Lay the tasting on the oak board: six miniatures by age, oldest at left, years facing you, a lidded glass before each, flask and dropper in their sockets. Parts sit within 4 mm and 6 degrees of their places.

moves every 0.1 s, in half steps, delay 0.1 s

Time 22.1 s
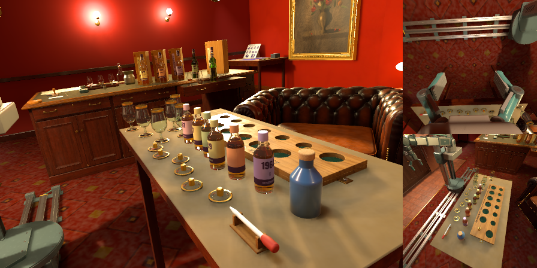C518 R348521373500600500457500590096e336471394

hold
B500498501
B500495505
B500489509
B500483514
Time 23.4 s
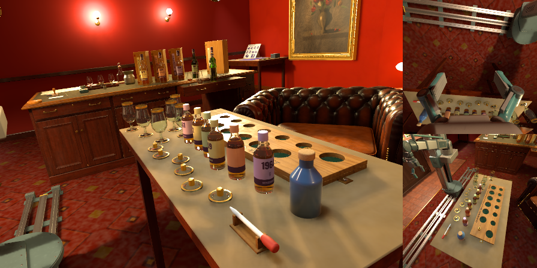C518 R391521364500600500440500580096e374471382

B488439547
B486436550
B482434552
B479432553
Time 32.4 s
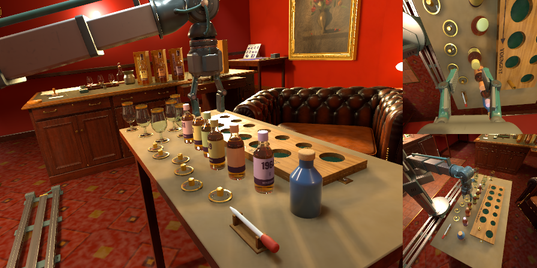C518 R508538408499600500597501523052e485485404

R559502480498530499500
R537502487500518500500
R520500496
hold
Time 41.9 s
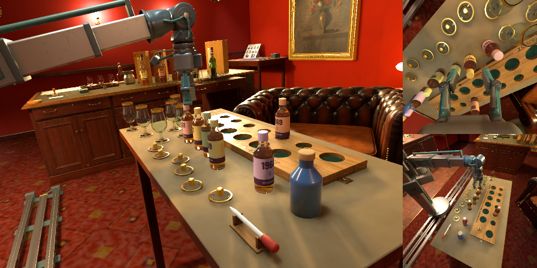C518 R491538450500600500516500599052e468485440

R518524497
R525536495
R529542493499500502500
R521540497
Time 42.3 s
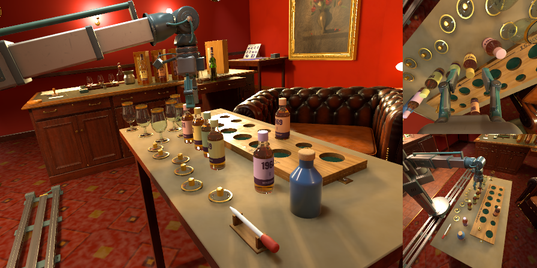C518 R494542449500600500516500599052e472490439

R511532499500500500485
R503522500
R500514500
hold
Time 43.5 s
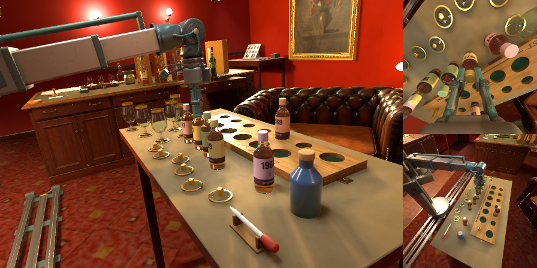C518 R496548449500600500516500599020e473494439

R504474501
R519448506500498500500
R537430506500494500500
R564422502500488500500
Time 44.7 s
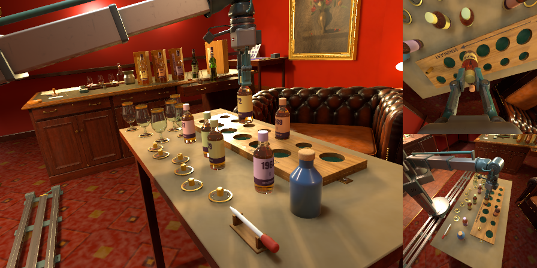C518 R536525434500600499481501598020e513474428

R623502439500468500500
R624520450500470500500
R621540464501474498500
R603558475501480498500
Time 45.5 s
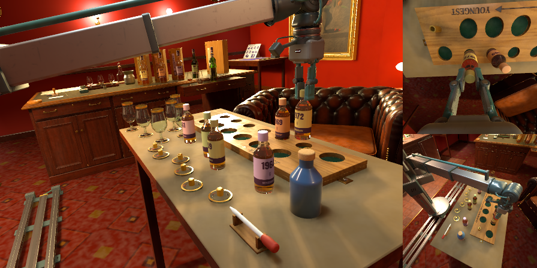C518 R568539423499600500457500590020e544485418

hold
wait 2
R500500500
R500504500
R502508501
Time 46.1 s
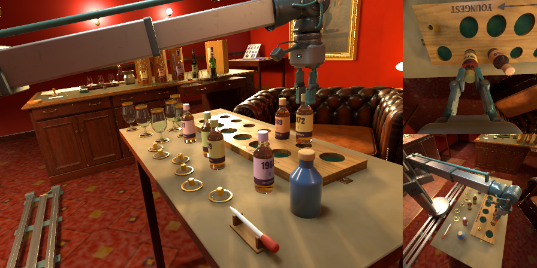C518 R568540423499600500457500590020e544486419

R502510501
R503510503
R502512501
R500512500
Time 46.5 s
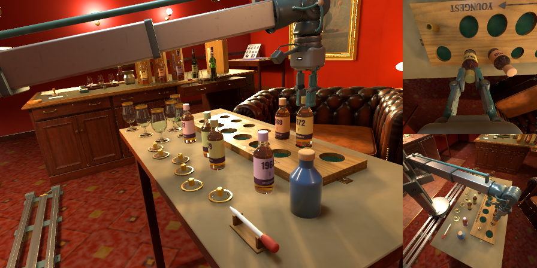C518 R569542423499600500457500590020e545488419

R500512500
R500510500
R500512500
R500512500
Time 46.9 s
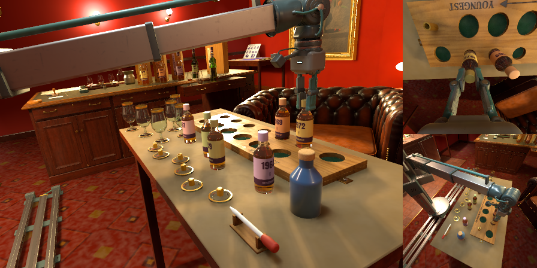C518 R569544423499600500457500590020e545490419

hold
hold
hold
R500500500500500500521
hold
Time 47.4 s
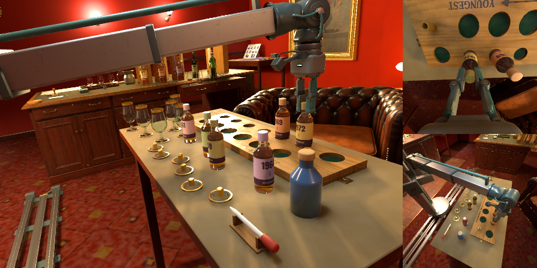C518 R569546423499600500457500590020e545491419

hold
hold
hold
hold
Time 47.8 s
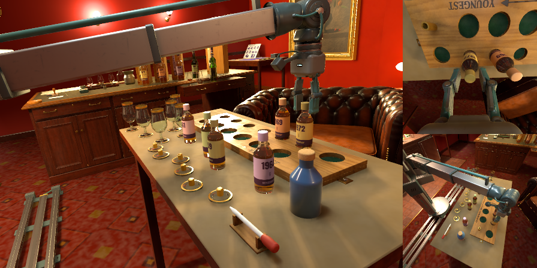C518 R569546423499600500457500590041e545491419

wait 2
R497484497
R490466494500496500511
R469444481501474498500
R448434466501450498500
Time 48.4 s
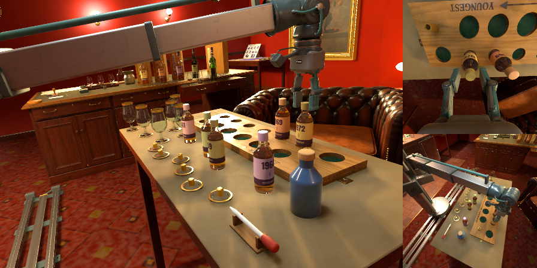C518 R567541422500600500453500588050e543487418

R429442445498430499500
R420460427498422499500
R419482410500416500500
R424498398500414500500
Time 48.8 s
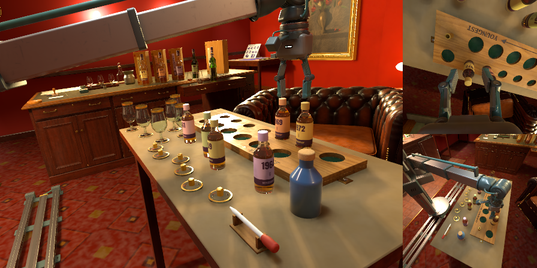C518 R554533410501600500419501559052e529480407

R431510393499414502500
R435516392499414502500
R436518390499414502500
R438518391500414500500
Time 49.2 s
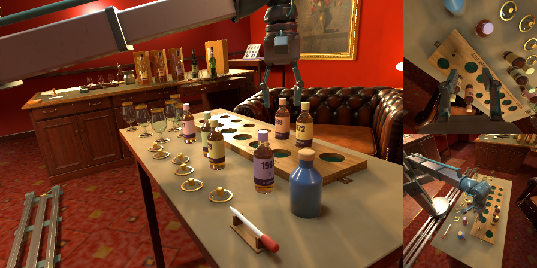C518 R542535392500600500401500511052e517482390

R444518402500422500500
R453516420500434500500
R466512442500454500500
R477508462500470500500
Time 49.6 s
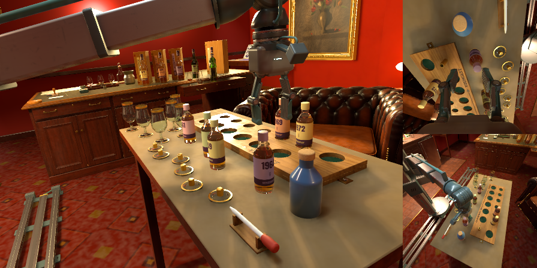C518 R533538377501600501405501470052e508485376

hold
R495502493497494500500
R500500497
hold
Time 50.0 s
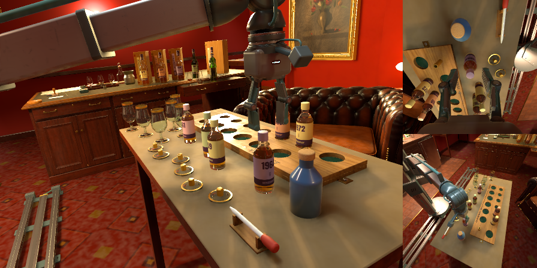C518 R532538374501600500407501464052e507485375

R500498500500500500500
R500502503
R498512509
R494524516
R491534523502500501500
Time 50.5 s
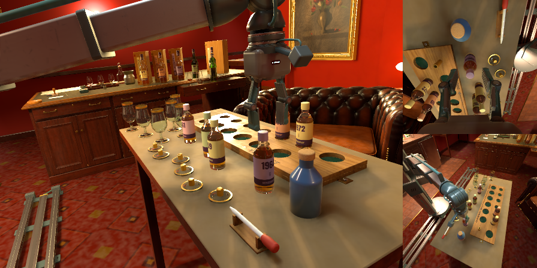C518 R532539375501600500407501464052e506487376

R489540528
R493538520
R497532510500500500485
R499522502
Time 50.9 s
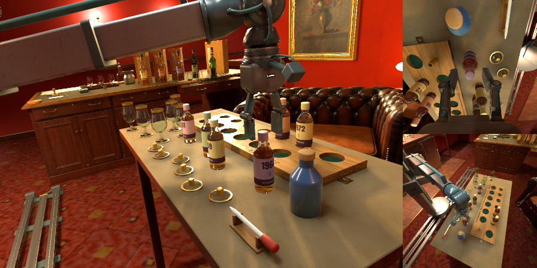C518 R530546379500600500407500463052e505492379

R498512499
R500506500
hold
R500500500500500500460
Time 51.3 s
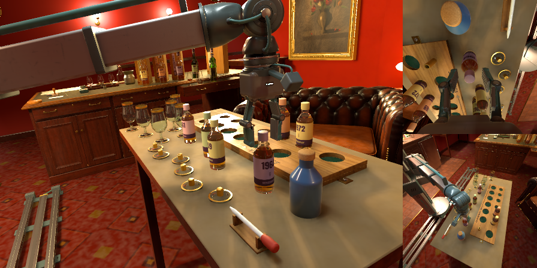C518 R530548379500600500407500464045e505494379

R500500500500500500460
hold
hold
hold
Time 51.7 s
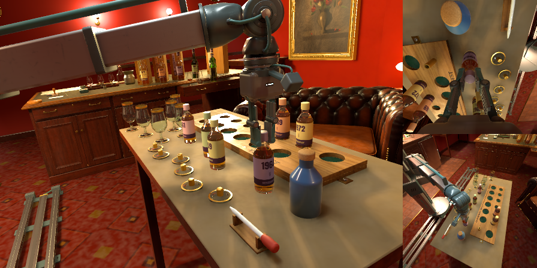C518 R530548379500600500407500464019e505494379

hold
R500490500
R500476506500502500500
R503450521500510500500
R503432542500522500500
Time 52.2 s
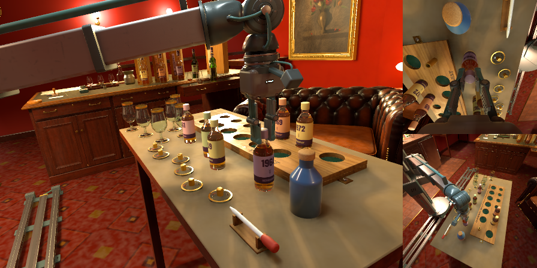C518 R530545380500600500406500465019e505491379

R507424572500536500500
R509428597500546500500
R512440615500552500500
R513454627500554500500
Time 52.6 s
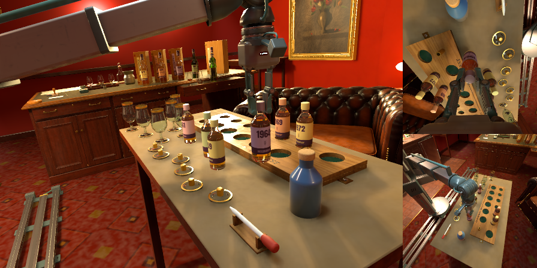C518 R532532395500600500401500490019e507480393

R512466631502554501500
R512474634502556501500
R514480635500556500500
R514482635500556500500
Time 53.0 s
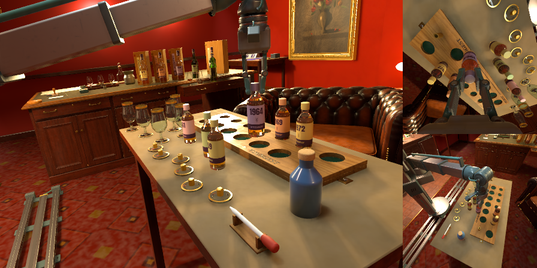C518 R534527418500600500403500523019e510475413

R514486635500554500500
R514488635500556500500
R512490637500556500500
R514494638500556500500
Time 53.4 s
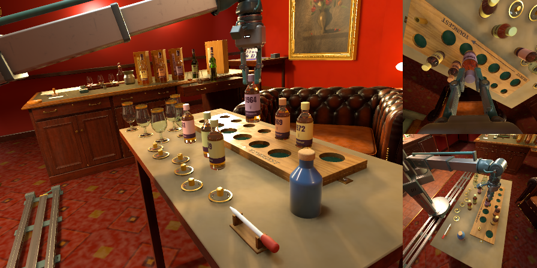C518 R536525442500600499416500554019e513473435

R514500635501554498500
R514508635503554500500
R512526631503556500500
R513542624500554500500
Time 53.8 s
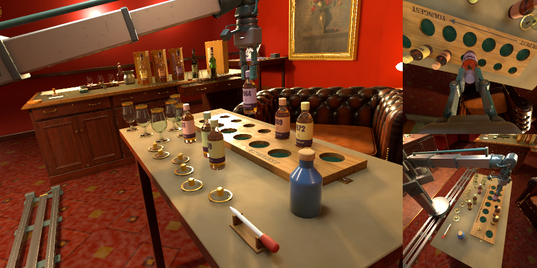C518 R539526466500600500438500579019e516474456

R511560598500546500500
R509564573500534500500
R503556542500520500500
R502542520500510500500
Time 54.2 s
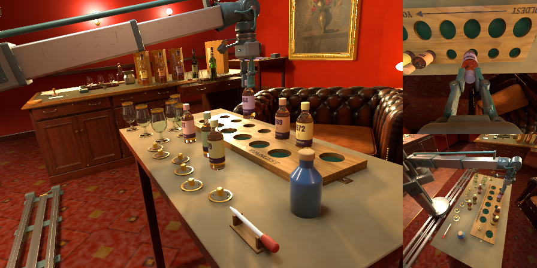C518 R540537480500600500458500591019e518484470

R500522506
hold
hold
hold
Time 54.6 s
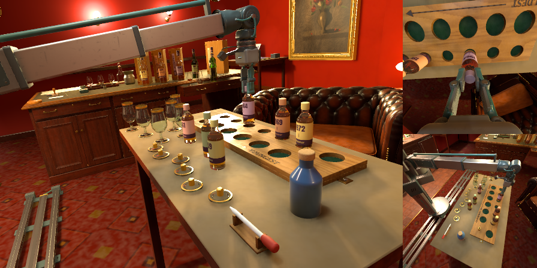C518 R540540481500600500459500591019e518486471

hold
R500504500
R500508500
R500512500
R500512500
R500510500
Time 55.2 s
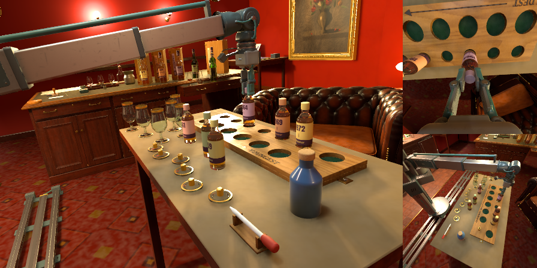C518 R540542481500600500459500591019e518488471

R500510500
R500510500
R500512500
R500512500
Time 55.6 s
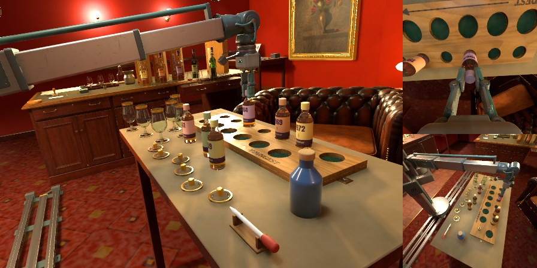C518 R540544481500600500459500591019e518490471

R500512500
hold
hold
hold
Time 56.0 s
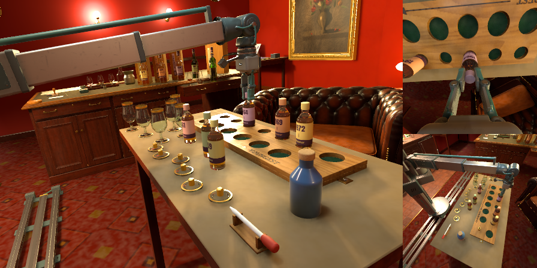C518 R540546481500600500459500591019e518491471

R500500500500500500521
hold
hold
hold
hold
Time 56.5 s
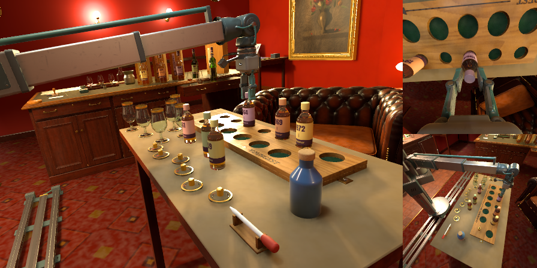C518 R540546481500600500459500591041e518491471

hold
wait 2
R496484499
R490466494500496500511
R469442481500470500500
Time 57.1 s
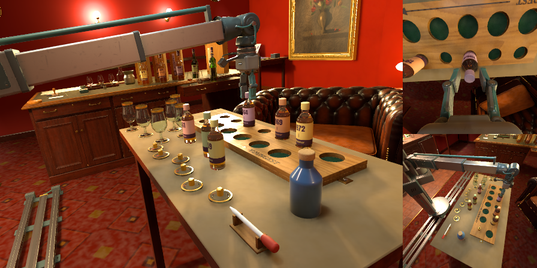C518 R540543481500600500459500591041e517489470

R447432463500442500500
R430440440500418500500
R423458418500406500500
R424480401502402501500
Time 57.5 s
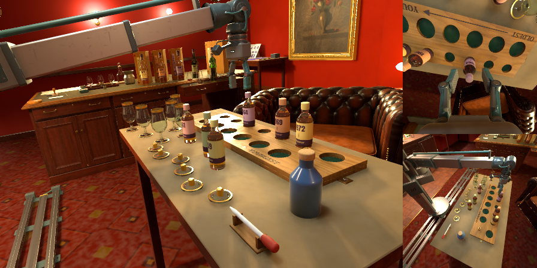C518 R529533472500600500425500566052e507480462

R429498392502400501500
R433508388500398500500
R438514384500398500500
R438518384500398500500
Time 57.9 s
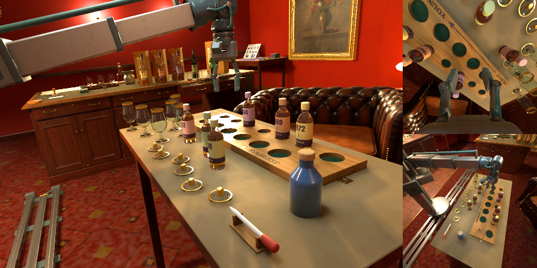C518 R517533453500600501401500511052e494481443

R443520385500402500500
R449520396498410499500
R458518411498424499500
R471514436500444500500
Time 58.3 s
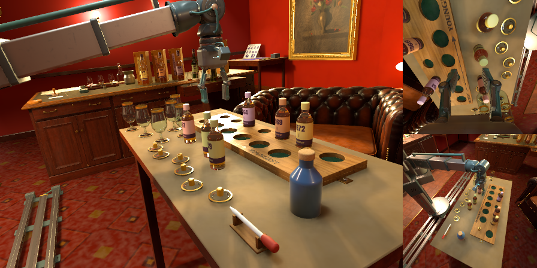C518 R508537434500600501410501457052e484484426

R481510460500462500500
R491504479
hold
hold
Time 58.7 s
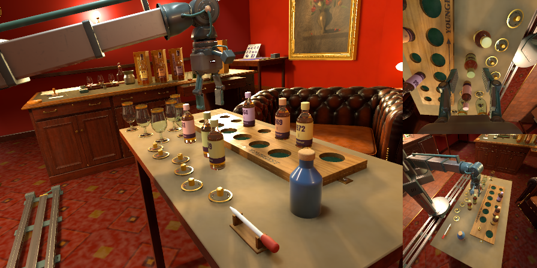C518 R505538428500600501418501443052e482485421

hold
R495512506499500502500
R488526514
R483538520
R485542521
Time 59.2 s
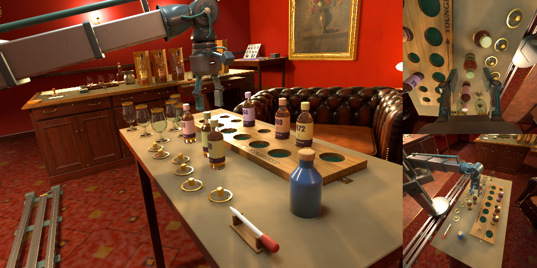C518 R504541430500600500418500443052e480488423

R488538514
R494532508498500499486
R497522503
R499514502
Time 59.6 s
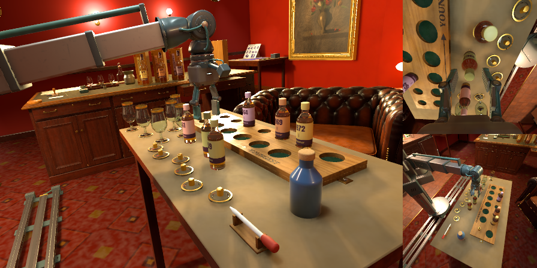C518 R502547432500600500418500443052e479494425

R500506500
hold
R500500500500500500462
hold
